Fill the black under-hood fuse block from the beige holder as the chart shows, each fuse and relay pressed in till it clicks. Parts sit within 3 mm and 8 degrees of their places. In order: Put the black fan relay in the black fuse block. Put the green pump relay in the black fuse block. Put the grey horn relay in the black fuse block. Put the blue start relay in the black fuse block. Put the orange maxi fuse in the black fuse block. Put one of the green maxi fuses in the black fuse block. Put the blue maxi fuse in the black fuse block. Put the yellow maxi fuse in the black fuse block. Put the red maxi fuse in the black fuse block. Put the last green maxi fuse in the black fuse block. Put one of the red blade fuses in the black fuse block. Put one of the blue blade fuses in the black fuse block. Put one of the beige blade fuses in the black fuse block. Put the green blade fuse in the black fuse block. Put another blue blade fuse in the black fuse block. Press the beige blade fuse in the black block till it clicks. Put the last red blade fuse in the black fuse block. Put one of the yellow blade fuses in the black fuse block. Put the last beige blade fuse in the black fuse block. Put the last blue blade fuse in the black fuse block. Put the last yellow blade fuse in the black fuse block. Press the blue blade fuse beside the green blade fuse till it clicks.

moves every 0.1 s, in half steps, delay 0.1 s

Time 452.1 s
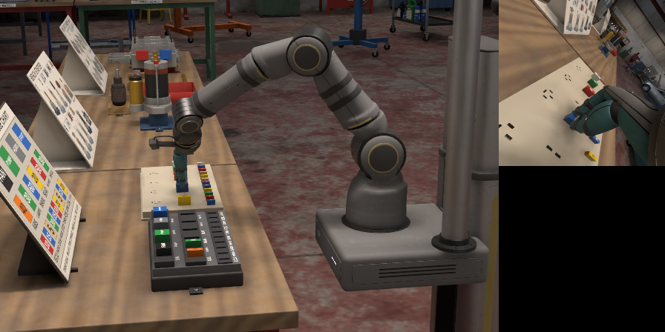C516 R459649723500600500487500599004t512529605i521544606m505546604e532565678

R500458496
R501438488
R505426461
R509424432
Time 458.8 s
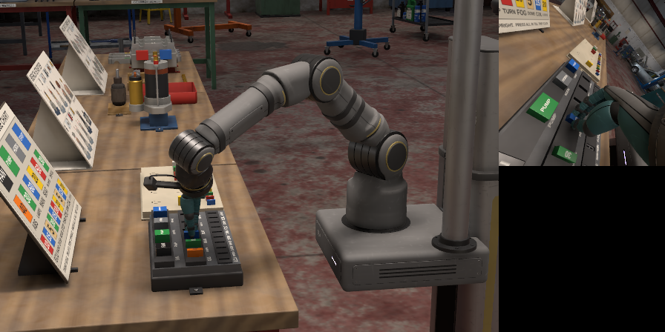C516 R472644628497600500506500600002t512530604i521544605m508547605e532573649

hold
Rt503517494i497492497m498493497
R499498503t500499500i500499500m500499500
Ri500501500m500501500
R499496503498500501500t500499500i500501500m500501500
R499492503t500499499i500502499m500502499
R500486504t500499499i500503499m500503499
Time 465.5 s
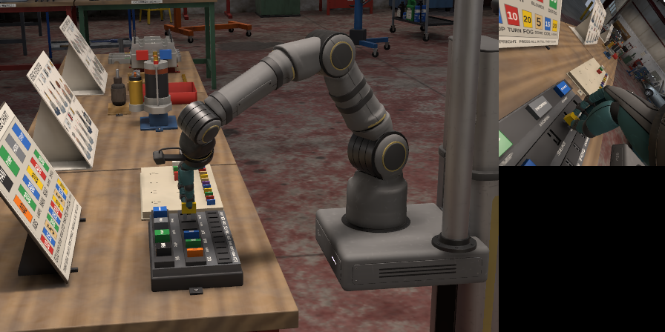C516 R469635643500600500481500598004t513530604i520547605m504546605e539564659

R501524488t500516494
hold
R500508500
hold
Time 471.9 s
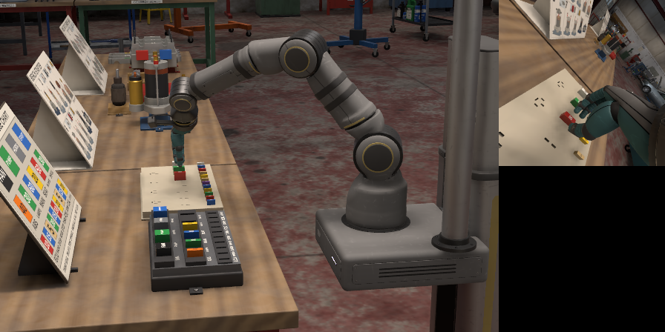C516 R457643744501600500486500599018t513524604i520554606m505555605e529568687

R498530505
R499518503
R500508500
R500504500
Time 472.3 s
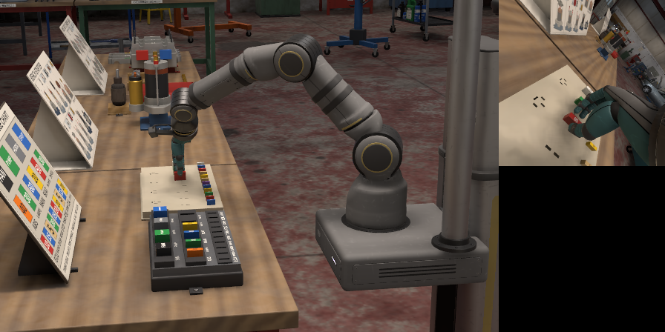C516 R456649746500600500486500599018t513524604i520554606m505555605e527570688

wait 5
R499500498
hold
hold
hold
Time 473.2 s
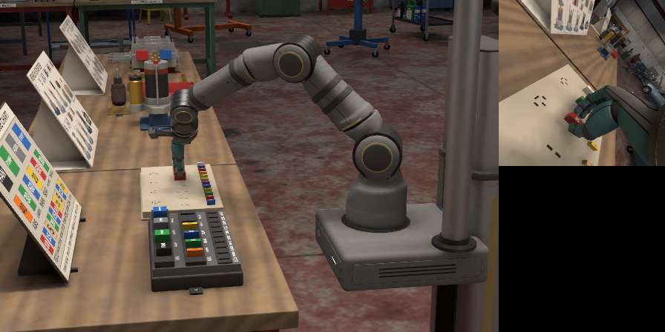C516 R456650746500600500486500599018t513524604i520554606m505555605e526570688

Rt500503500i500496500m500498500
Rt500505500i500494500m500496500
Ri500494499m500496500
Rt500505500i500493499m500495500
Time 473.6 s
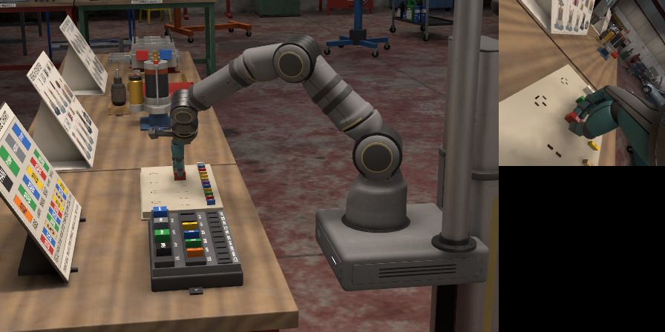C516 R456650746500600500486500599012t513527604i520550606m505552605e526570688

Rt500504500i500494500m500495500
Rt500499500i500499500m500495500
Rt500499500i500501500m500495500
Rt500508498i499496498m500499499
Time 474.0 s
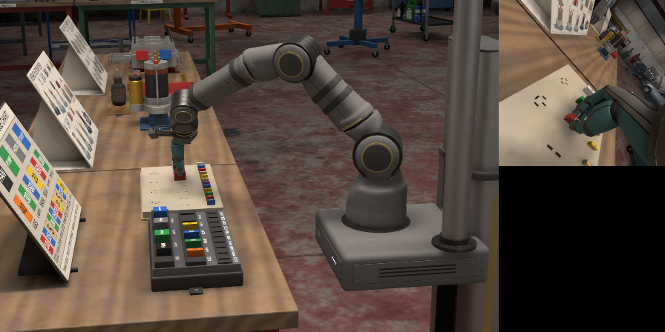C516 R456649746500600500486500599007t513527605i520547606m505547606e526570688

Rt501516495i498492497m500497497
Rt502520493i498490497m500495497
Rt502517494m499493497
Ri498490496m499493497
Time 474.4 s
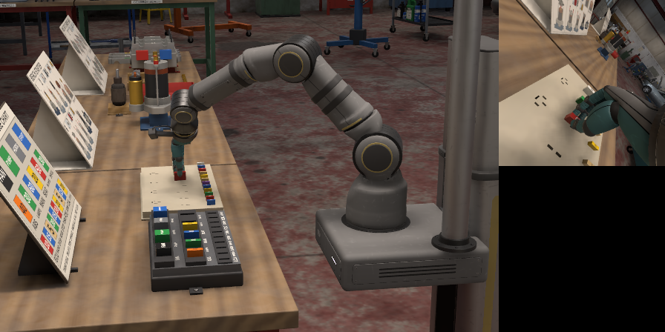C516 R456650746500600500486500599004t513530604i520547606m506548605e526570688

hold
hold
R502490499
R502480499
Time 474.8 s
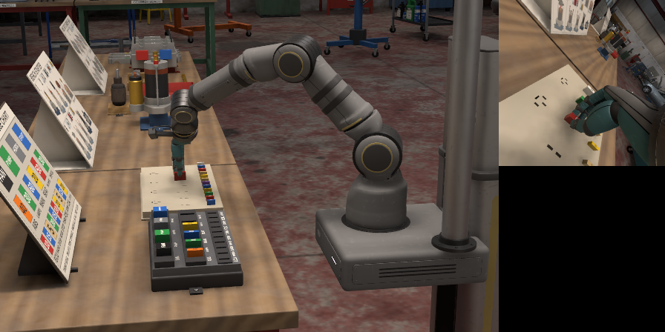C516 R456650746500600500486500599004t513530604i521546606m505547605e526570688

R501458497500502500500
R501438488
R505426461
R510424429
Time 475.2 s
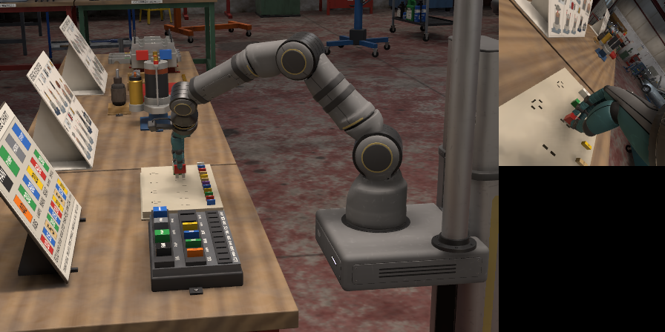C516 R456644745500600500487500599004t513530604i520546606m505547605e528569688

R514442393500502500500
R517464369
R520484354
R521494347499502498500
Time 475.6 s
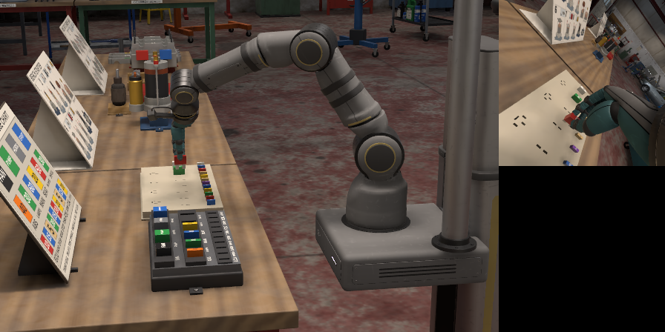C516 R458635730500600500488500599004t513530604i520546606m505547605e534564683

R522498344
R521498342499504498500
R521500342
R522500344
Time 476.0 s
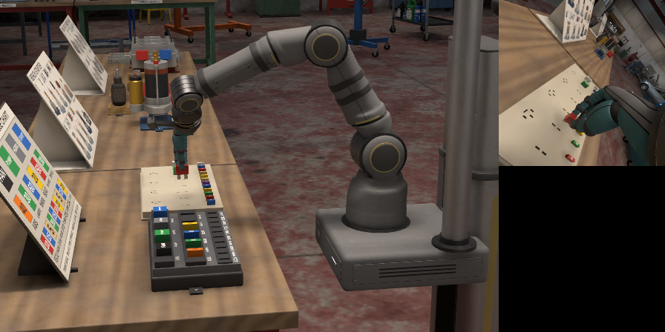C516 R461634707500600500489500599004t513530604i520546606m505547605e540560676

R520500345500502500500
R520500345500502500500
R520500345
R520500345499502498500
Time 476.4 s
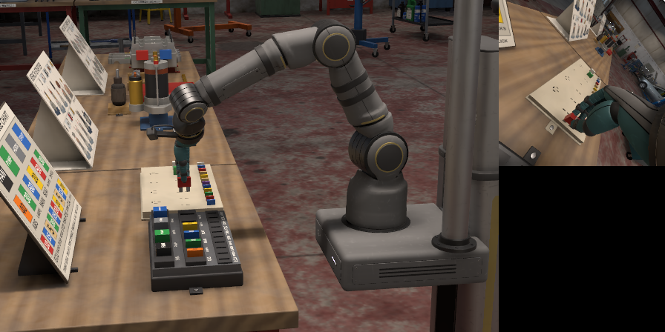C516 R464634683500600501490499600004t513530604i520546606m505547605e542560671

R521502351
R518504359497502499500
R516510381
R513516405500502500500
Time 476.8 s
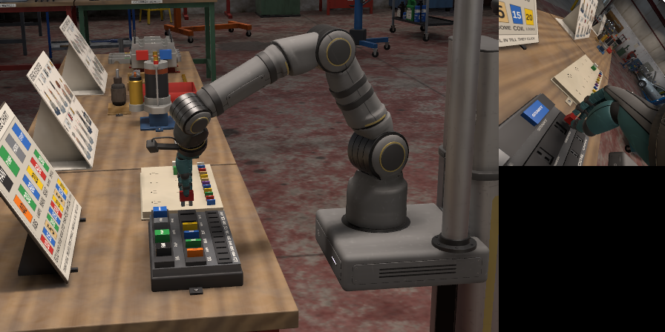C516 R467635660500600500491500600004t513530604i520546606m505547605e540562665

R509524439500502500500
R504526469
R501522488
R501516497
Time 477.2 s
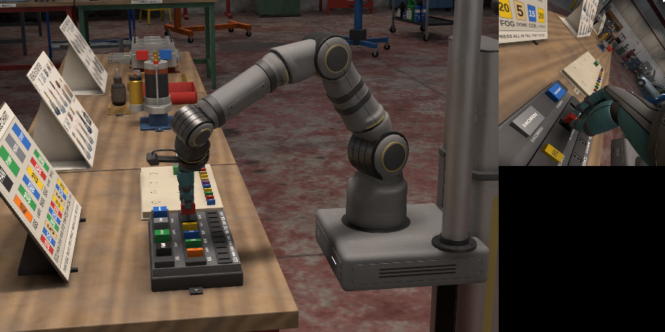C516 R468638650500600500492500600004t513530604i520546606m505547605e538564660

hold
hold
hold
hold
hold
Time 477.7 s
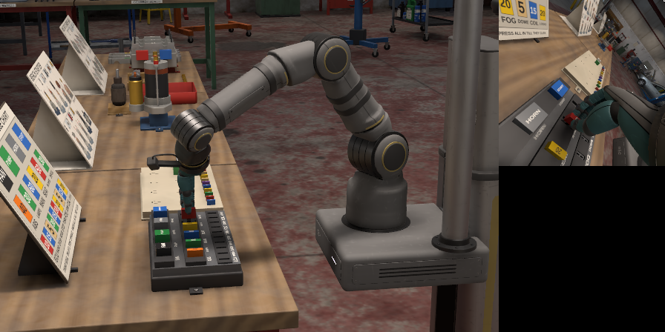C516 R469640650500600500492500600004t513530604i520546606m505547605e537565659

Rt504516494
R499500503
R497500504
hold
hold
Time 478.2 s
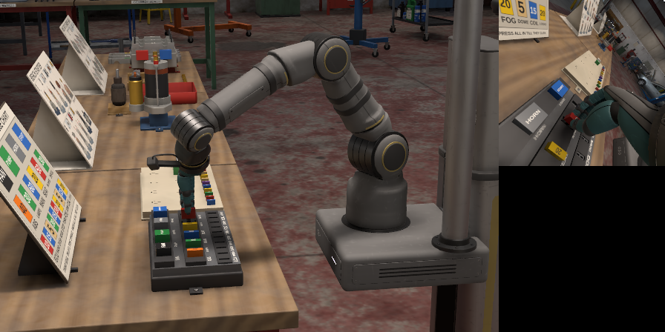C516 R468640650500600500492500600004t513530605i521546606m505547605e537565659

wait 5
R501500502496500502500
R502502504495498503500
R502506504
R502510504
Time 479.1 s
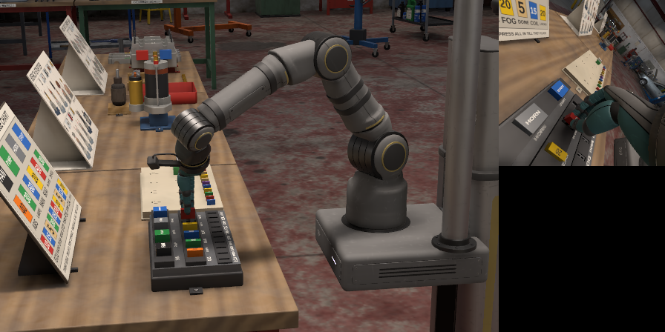C516 R468640650499600499492501600004t513530605i521546606m505547605e538564660

hold
hold
hold
hold
R500504500t503524489i496486494m499490494
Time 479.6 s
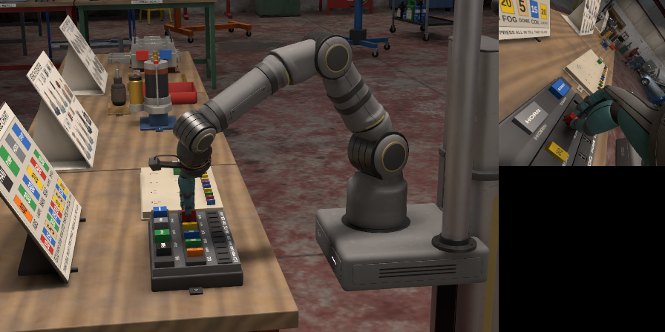C516 R469641650498600498491502600004t513530605i521546606m505547605e538564660

R500508500t504530485i495483492m499487493
R500516500t504530484m499487492
R500522500i496482491m501486492
R500528500
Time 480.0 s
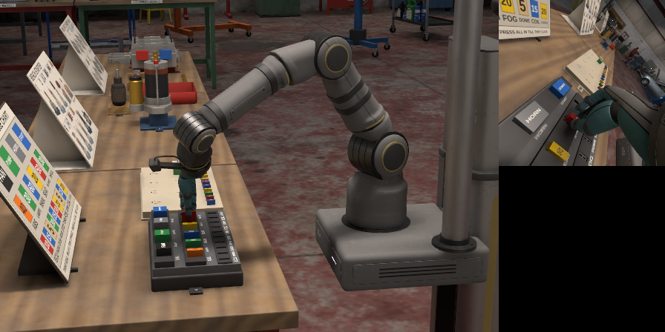C516 R469642650498600498491502600003t513530604i522545605m502547604e538564660

R500530500
R500528500
R500524500499500498500
R500506500t504531484i495485493m504488494
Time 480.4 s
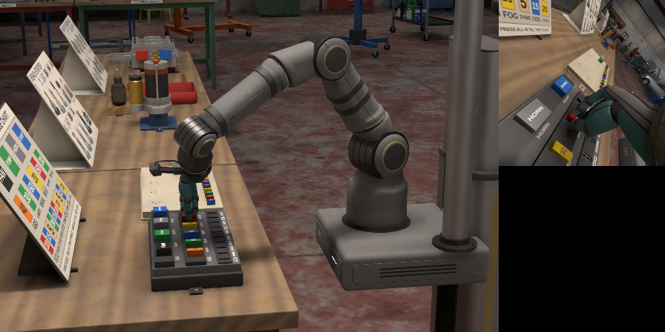C516 R469644650498600498491502600003t513530604i521545605m501546604e537565659

R500496500
R500494500
R498494501
hold
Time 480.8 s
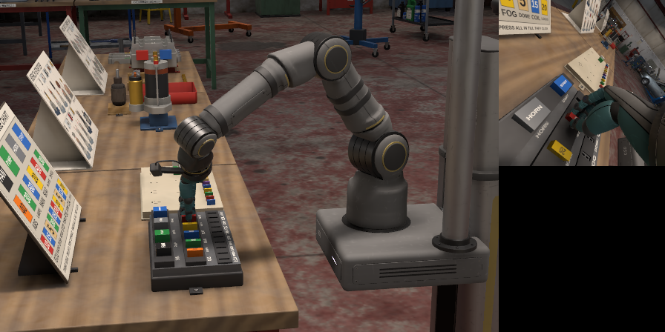C516 R469644650499600498491502600003t514530604i525544605m506546604e538565660

Rm497487493
hold
hold
R497498499t501517494i495492497m497493497
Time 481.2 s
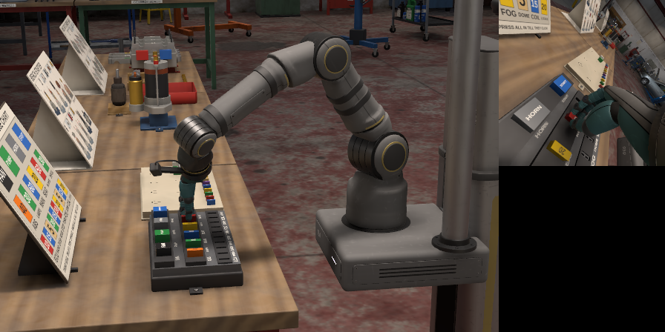C516 R469644650499600498492502600003t515530604i524544605m508545604e538565660

Rt500501500i501500500m499500500
Rt500499500i501501500m500501500
R497496499t500499500i501502500m501502500
R497492499t500499499i500502499m501502499
R497486504t500498499i500503499m500502499
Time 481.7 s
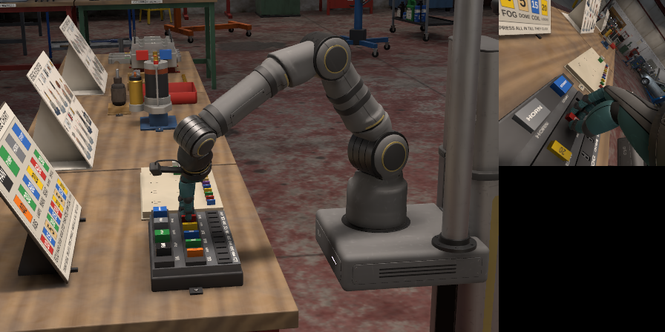C516 R469644650499600498491502600007t515527605i526547606m508548605e538565660

R497478515t499494500i499509500m500507500
R495472534t499496500i497508500m499506501
R491474564t499498500i496505500m498504501
R488478592i497501500
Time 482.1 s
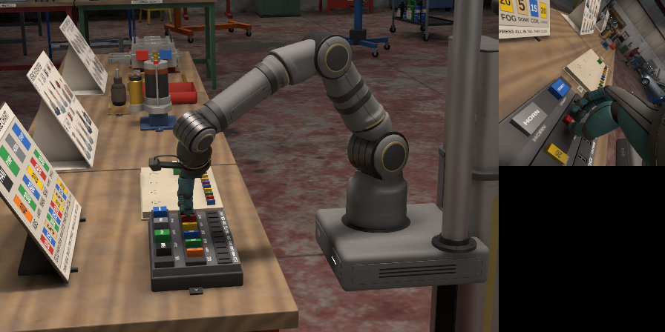C516 R468641652499600498491502600018t514523604i524554605m508553605e538564661

R484488619500498500500t499501500i497500500
R481492639
R480496651502498499500
R478498656502498499500
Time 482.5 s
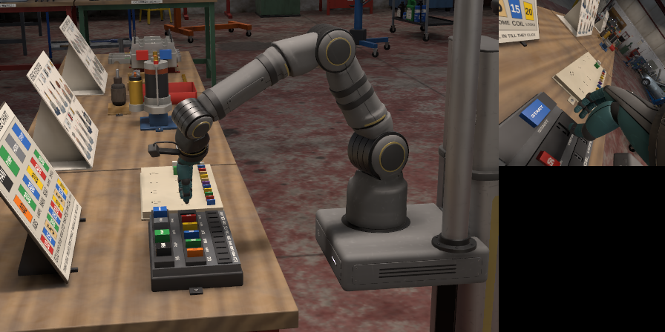C516 R466638667499600497490502600018t513524604i520555605m506554605e541561666

R479500658
R479500658
R479500658502498499500
R479500658e483506541
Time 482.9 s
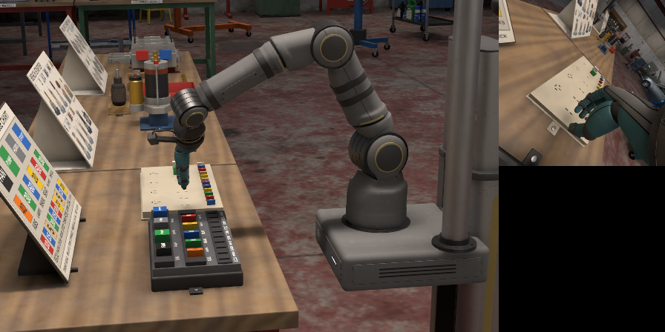C516 R463638691499600498490502599018t513524604i520555605m506554605e541560672

R479500658
R479500658503498501500
R479498658
R479498658
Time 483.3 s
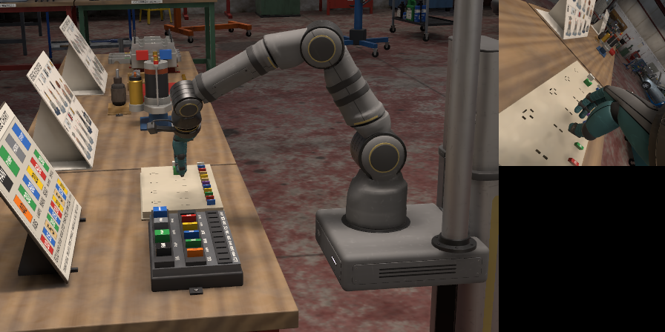C516 R460638714500600498489502599018t513524604i520555605m506554605e538562678

R479498658503498501500
R480502655
R481512648
R481522636
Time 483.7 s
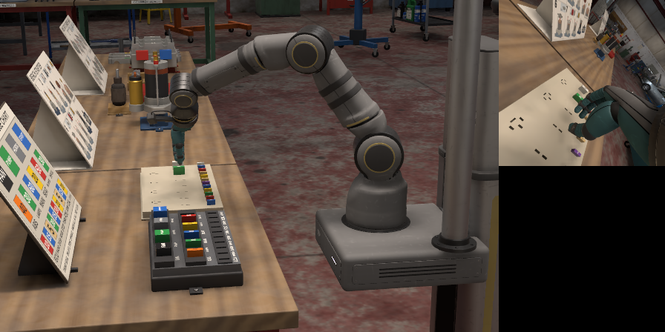C516 R457638738500600499488501599018t513524604i520555605m506554605e532566685

R486540607501498502500
R490552571
R495554539
R498544517
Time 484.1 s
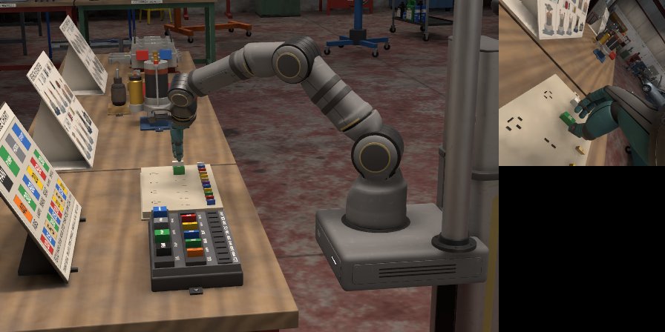C516 R455643756500600499487501599018t513524604i520555605m506554605e526572693

R498530505
R498518501
hold
R500504500
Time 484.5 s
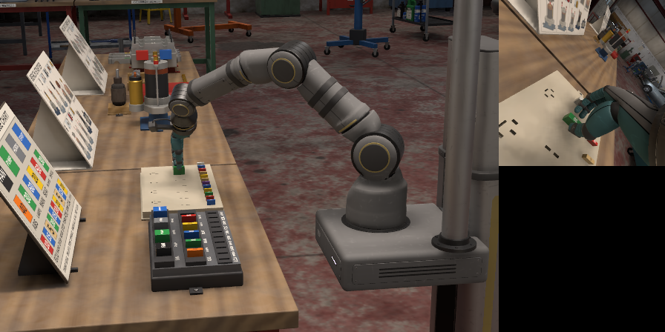C516 R455649758500600500487500599018t513524604i520555605m506554605e524575694

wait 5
R499500498
hold
hold
hold
